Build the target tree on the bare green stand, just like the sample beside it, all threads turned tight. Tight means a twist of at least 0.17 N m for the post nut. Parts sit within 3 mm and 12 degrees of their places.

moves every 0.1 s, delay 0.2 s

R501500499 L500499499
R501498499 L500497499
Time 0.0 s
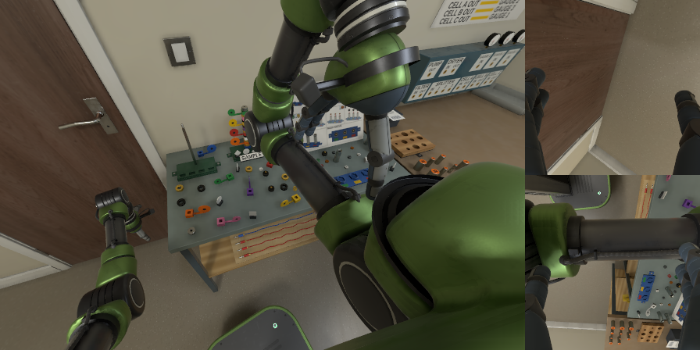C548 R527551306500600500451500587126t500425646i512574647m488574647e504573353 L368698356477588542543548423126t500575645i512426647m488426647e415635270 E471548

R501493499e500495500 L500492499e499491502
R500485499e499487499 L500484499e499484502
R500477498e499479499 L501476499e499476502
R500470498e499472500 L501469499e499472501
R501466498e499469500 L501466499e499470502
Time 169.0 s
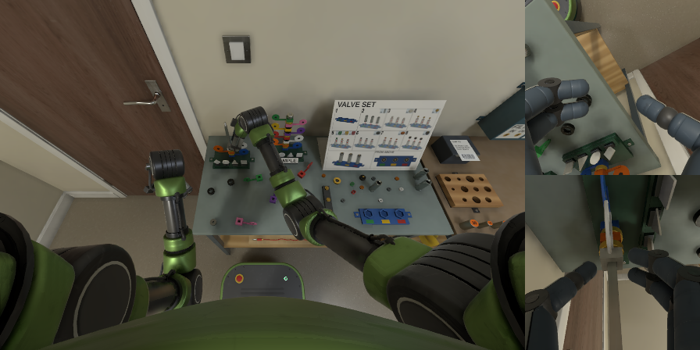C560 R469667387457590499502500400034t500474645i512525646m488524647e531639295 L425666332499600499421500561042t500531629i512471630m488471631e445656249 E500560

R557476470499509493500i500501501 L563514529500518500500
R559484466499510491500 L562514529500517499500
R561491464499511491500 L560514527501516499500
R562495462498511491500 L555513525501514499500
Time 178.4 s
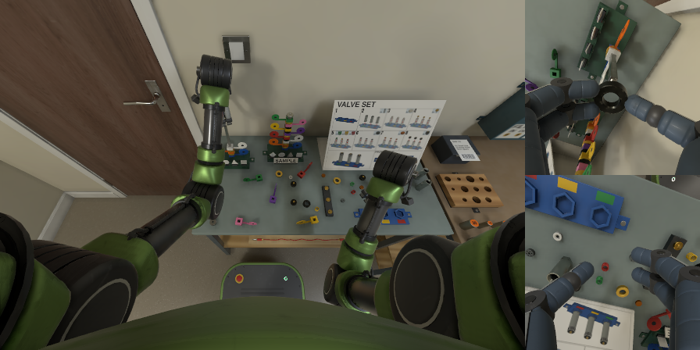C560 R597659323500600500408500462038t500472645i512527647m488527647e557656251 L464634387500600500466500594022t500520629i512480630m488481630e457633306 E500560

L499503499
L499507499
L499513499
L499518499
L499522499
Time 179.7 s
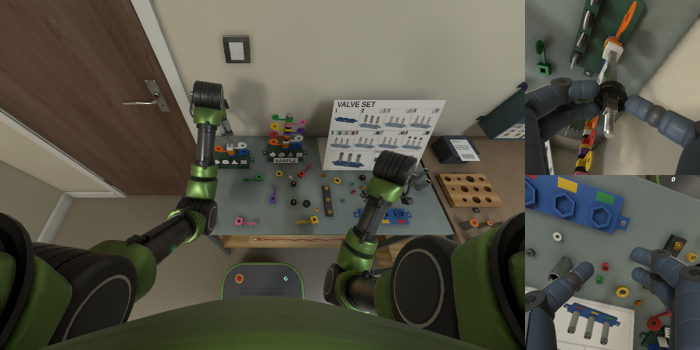C560 R597659323500600500408500462038t500472645i512527647m488527647e557656251 L464651388521597508466500594022t500520629i512480630m488481630e449643293 E500560

L500526499507499480500
L500529499505499486500
L500532499
L500533499
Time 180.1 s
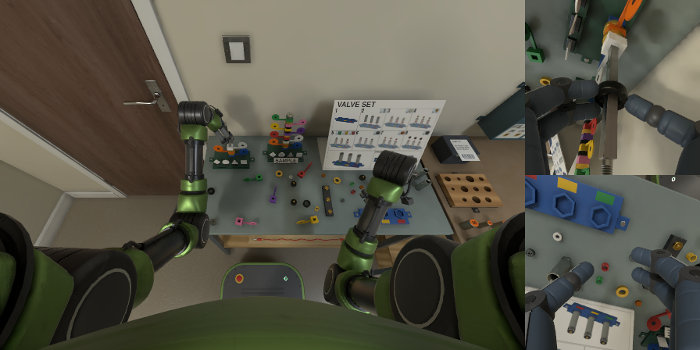C560 R597659323500600500408500462038t500472645i512527647m488527647e557656251 L465658388543589516465500594022t500520628i512479630m488482630e445648284 E500560

L500532500
L500526500i500508496
L500520499
hold
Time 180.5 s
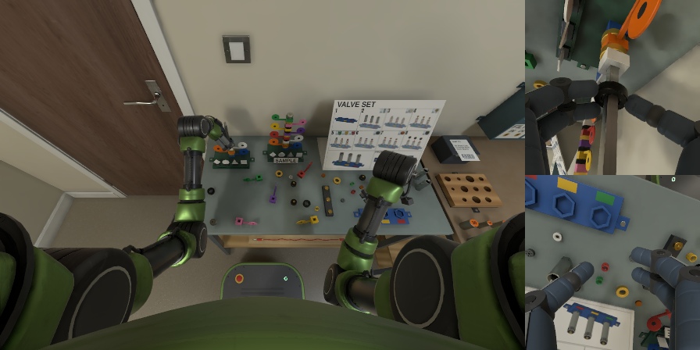C560 R597660323500600500408500462038t500472645i512527647m488527647e557656251 L465668388547587517465500594022t500520628i512479630m488482630e445649281 E500560

L500505500
hold
hold
hold
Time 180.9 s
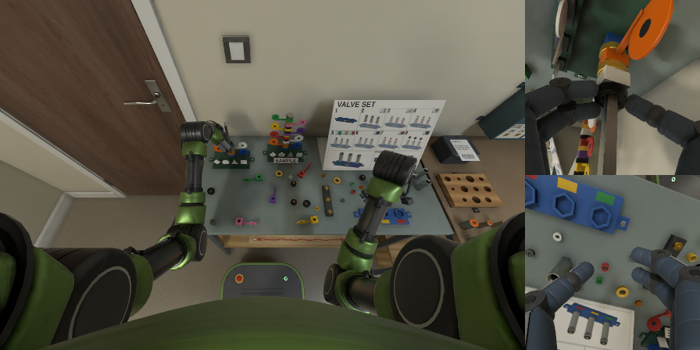C560 R597660323500600500408500462038t500472645i512527647m488527647e557656251 L465673388547587518465500594022t500520628i512479630m488482630e445650279 E500560

L499500499t500497499i500504498m500502499
Lt500501500i500501500m500501500
L499499499t500502500i500499500m500498500
L498497498t500503500i500497500m500497500
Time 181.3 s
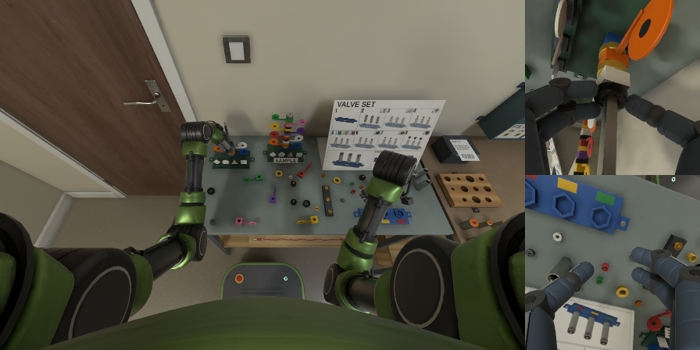C560 R597660323500600500408500462038t500472645i512527647m488527647e557656251 L465673388547587518465500594022t500520628i512479629m488482630e445650279 E500560

L495491497t500503500i500496500m500495500
L492484494500499500500t500506500i500493500m500491500
L488474486501498500500t500506501i500496501
L487470477501494500500i500497501
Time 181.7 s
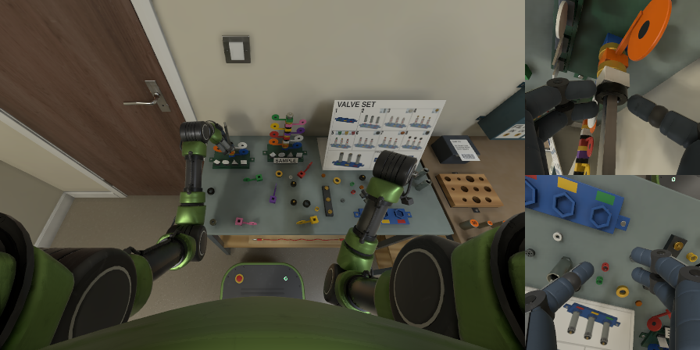C560 R597660323500600500408500462038t500472645i512527647m488527647e557656251 L464672388547587517465500594027t500523629i512477630m488479631e445650279 E500560

L495482472500478500500
L506499472500460500500
L517512476503448496500
L524516480508444492500
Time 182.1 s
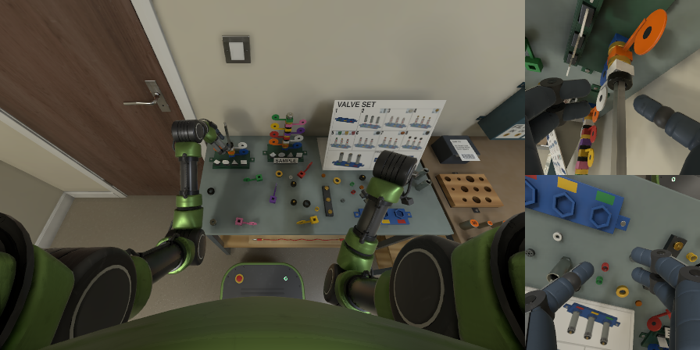C560 R597660323500600500408500462038t500472645i512527647m488527647e557656251 L461664382545587522457499590039t500528630i512472630m488472631e444651275 E500560

L529515483513444486500
L532512484515446481500
L537509485514447473500
L542507486512449466500
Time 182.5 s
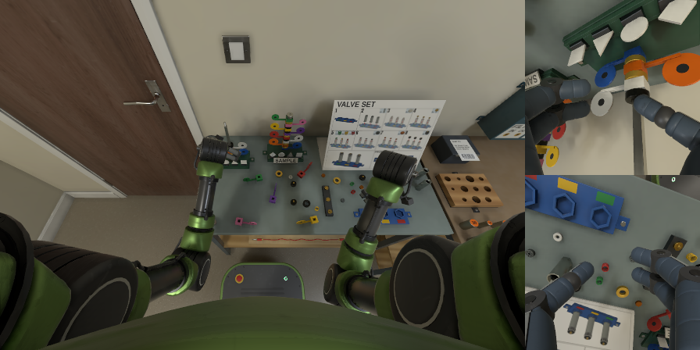C560 R597660323500600500408500462038t500472645i512527647m488527647e557656251 L467669376530582549414501551039t500529630i512472630m488472631e448655261 E500560

L549505487507451460500
L555502487501453455500
L561499487495456452500
L566497487490459450500
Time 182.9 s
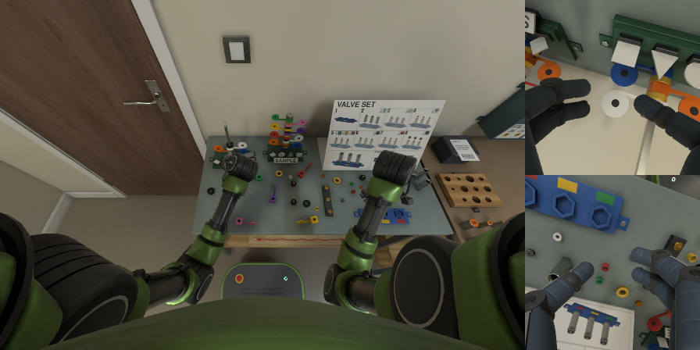C560 R597660323500600500408500462038t500472645i512527647m488527647e557656252 L481672372519565574405530499039t500529630i512472630m488472631e450655257 E500560

L570495487486462450500
L571494488483463451500
L571494488481462451500
L569494489479459452500
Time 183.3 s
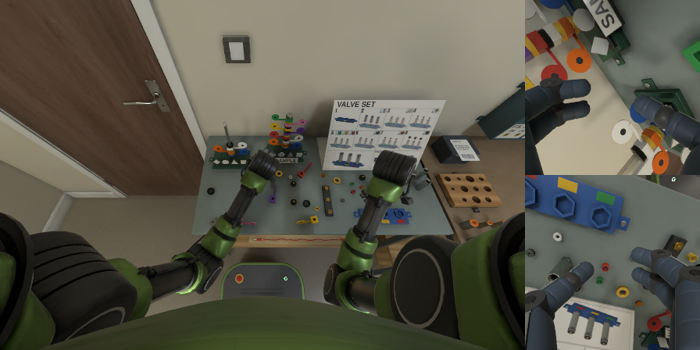C560 R597660323500600500408500462038t500472645i512527647m488527647e557656251 L501671368516560578444571457039t500529630i512472630m488472631e457654264 E500560

L565496490478456454500
L559498491476453460500
L550501493472452473500
L542502496467453488500
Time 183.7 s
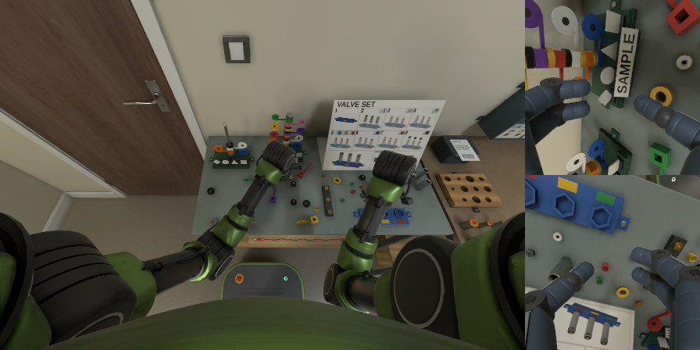C560 R597660323500600500408500462038t500472645i512527647m488527647e557656251 L524670365516567572510572431039t500529630i512472630m488472631e464650272 E500560

L534504498465455501500
L526506499466458509500
L517507499473467512500
L509506499481477511500
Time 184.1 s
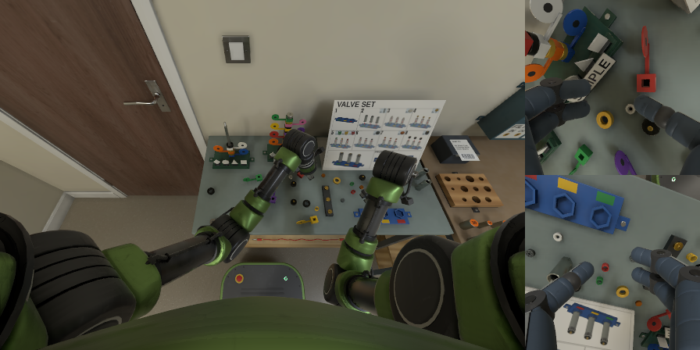C560 R597660323500600500408500462038t500472645i512527647m488527647e557656251 L539672363497586550560542432039t500529630i512472630m488472631e477642284 E500560

L504504498489487507500
hold
L499500499
hold
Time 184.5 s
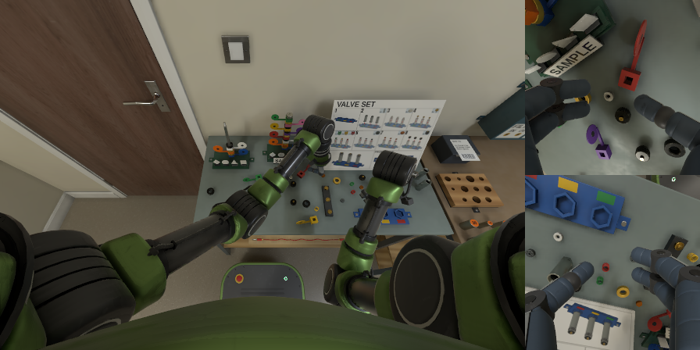C560 R597660323500600500408500462038t500472645i512527647m488527647e556656251 L542675362474594522575534444039t500529630i512472630m488472631e487630295 E500560

hold
hold
L499504499499500499500
L499509498498500497500
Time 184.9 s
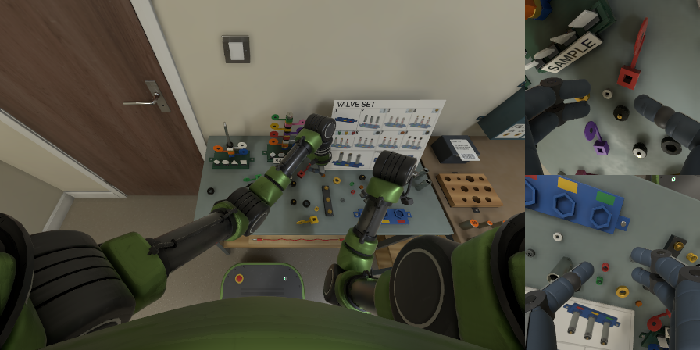C560 R597660323500600500408500462038t500472645i512527647m488527647e557656251 L542675362473594520576534445039t500529630i512472630m488472631e488629296 E500560

L499520498495501494500
L499528498493501491500
L499535499491500488500
L498536499491500487500
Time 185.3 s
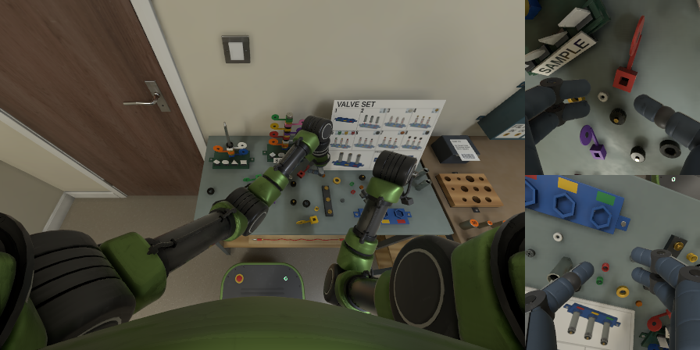C560 R597660323500600500408500462038t500472645i512527647m488527647e557656251 L543680362478596516577528443039t500529630i512472630m488472631e486629296 E500560

L498530499493500489500
L498522499495500492500
L499512499
hold
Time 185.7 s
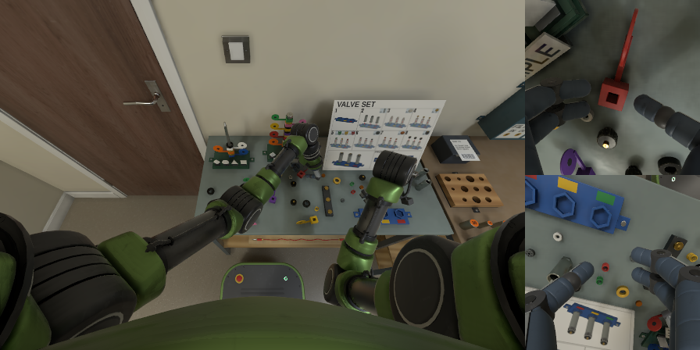C560 R597660323500600500408500462038t500472645i512527647m488527647e557656251 L543690362489599508580514441039t500529630i512472630m488472631e484630298 E500560

hold
hold
Lt500501500
hold
L498500499
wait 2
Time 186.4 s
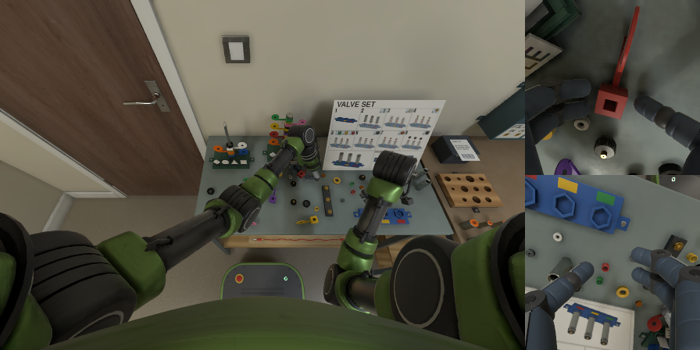C560 R597660323500600500408500462038t500472645i512527647m488527647e557656251 L543692362491599507580511441040t500529629i512472630m488472631e483630298 E500560

L498500499t500495500i500505500m500505500
hold
L498500500t500495500i500505500m500505500
Lt500495500i500505500m500505500
L498499500t500495500i500505500m500505500
Lt500495500i500505500m500505500
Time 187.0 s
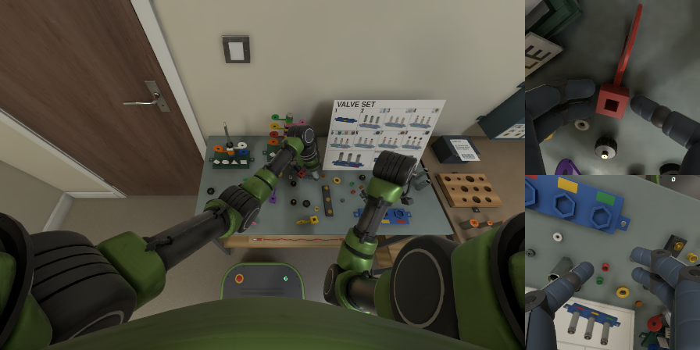C560 R597660323500600500408500462038t500472645i512527647m488527647e557656251 L542692362491599507580511441031t500525629i512477630m488476631e482630298 E500560

Lt500501500i500505500m500501500
Li500505500m500499500
Lt500497499i500501499m500502499
Lt500492497i500502498m500505498
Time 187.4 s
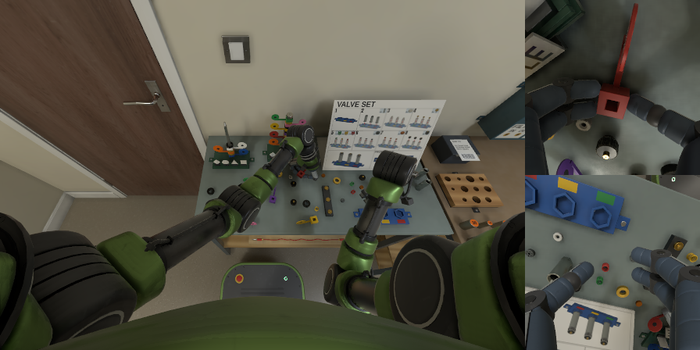C560 R597660323500600500408500462038t500472645i512527647m488527647e557656251 L542692362491599507580511441023t500521630i512481631m488479631e482630298 E500560

Lt500488494i500504497m500508496
Li500506497
Li500507497m500508497
Lt500491496
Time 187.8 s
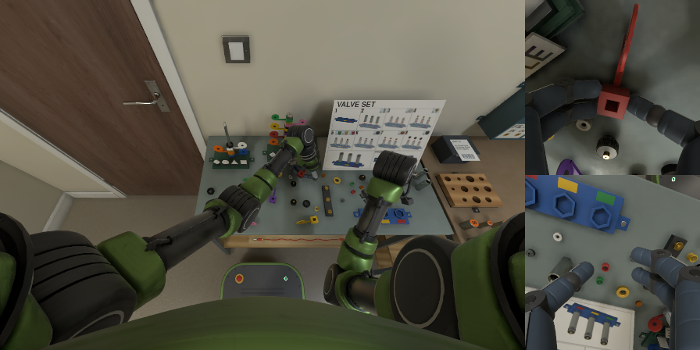C560 R597660323500600500408500462038t500472645i512527647m488527647e557656251 L542692362491599507580511441022t500520629i512482630m488480631e482630298 E500560

hold
L499498499
L496492499
L491484498500499499500
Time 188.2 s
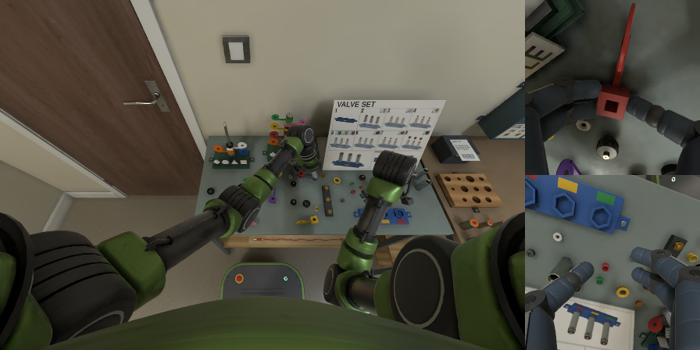C560 R597660323500600500408500462038t500472645i512527647m488527647e557656251 L542692362491599507580511441021t500519628i512482630m488480630e482630298 E500560

L477474498503497497500
L461467497506494495500
L446466497509492493500
L436467497510490493500
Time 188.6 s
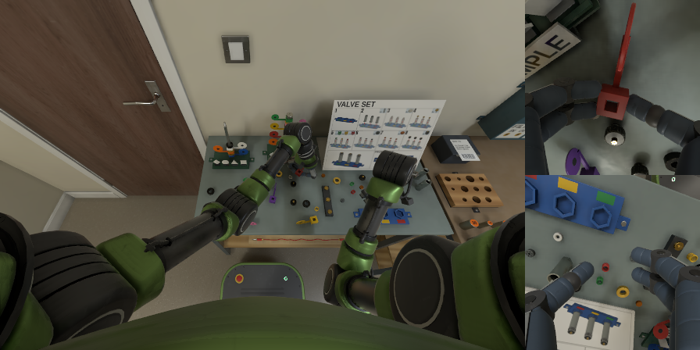C560 R597660323500600500408500462038t500472645i512527647m488527647e556656251 L538687362493599508581510442021t500519628i512482630m488480630e480632297 E500560

L431471497510489493500
L429473498509488494500
L428475498508487496500
L428477498507486497500
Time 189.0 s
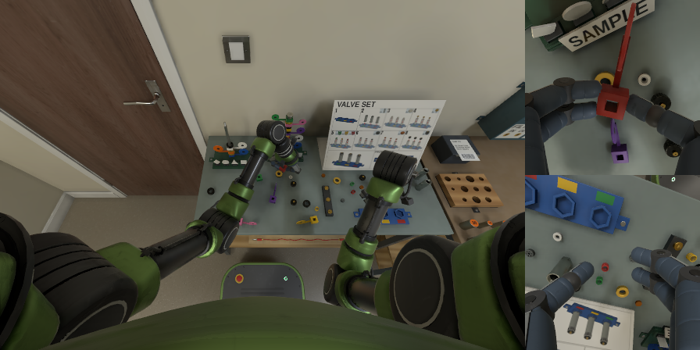C560 R597660323500600500408500462038t500472645i512527647m488527647e557656251 L519677361500598518588509453021t500519628i512482630m488480630e467644287 E500560

L428478498505485498500
L428480499504485499500
L428480500503484499500
L428480500502483500500
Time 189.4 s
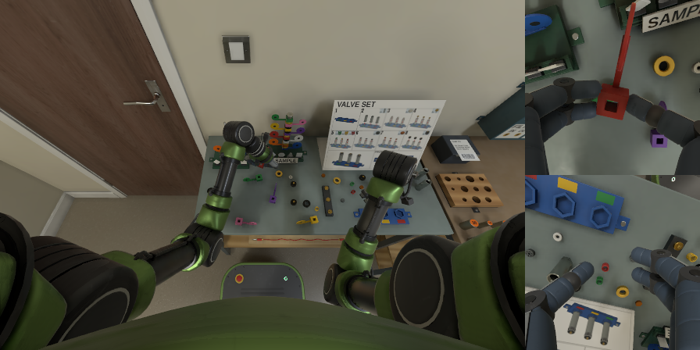C560 R597660323500600500408500462038t500472645i512527647m488527647e557656251 L495670361500597526594508468021t500519628i512482630m488480630e456650278 E500560

L429479502501481499500
L429479502501479499500
L429479504500476498500
L429478505500474498500
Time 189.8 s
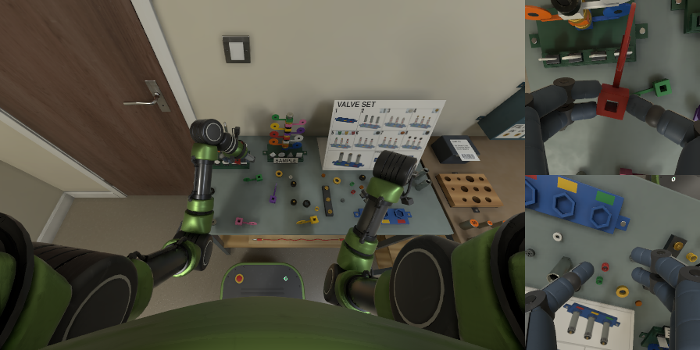C560 R597660323500600500408500462038t500472645i512527647m488527647e557656251 L472663362497596527599507487021t500519628i512482630m488480630e449652275 E500560

L429477507500471497500
L430477508500470497500
L430476510499469496500
L431476511499468496500
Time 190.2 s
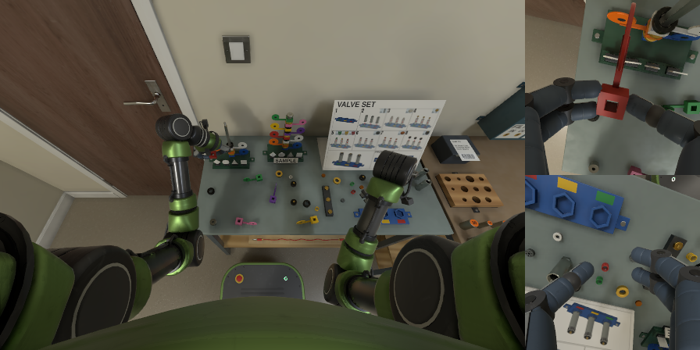C560 R597660323500600500408500462038t500472645i512527647m488527647e557656251 L449656364492596526599504516021t500519628i512482630m488480630e443651275 E500560

L431475514498467495500
L432475515498466495500
L432473518497466494500t500492497i500508496
L433473520496466494500
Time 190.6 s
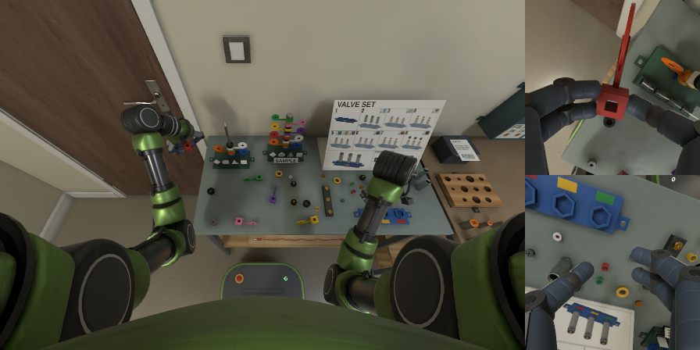C560 R597660323500600500408500462038t500472645i512527647m488527647e557656251 L427649368489597520586500550021t500519628i512482630m488480630e436649281 E500560

L434472522495465494500
L435471523494464494500
L435471524492463493500
L435471524491462493500
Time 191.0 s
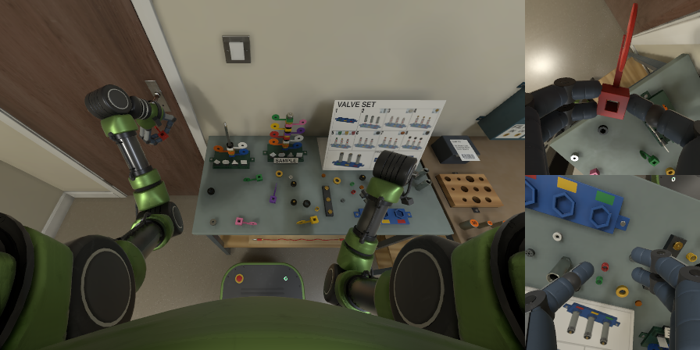C560 R597660323500600500408500462038t500472645i512527647m488527647e557656251 L405641374490599511561498579021t500520629i512483630m488480630e426642291 E500560

L437472524492460494500
L441473523493460495500
L452478518495466497500
L466484513498475498500
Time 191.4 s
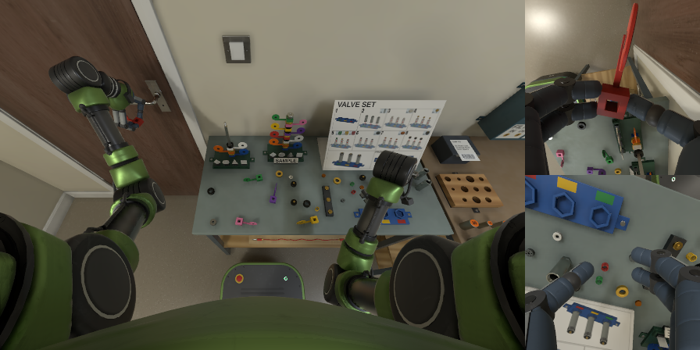C560 R597659323500600500408500462038t500472645i512527647m488527647e557656251 L384632382497600498522503598021t500520629i512483630m488481630e415630304 E500560

L481491507499485500500
hold
L498497500
L500498499501499501500
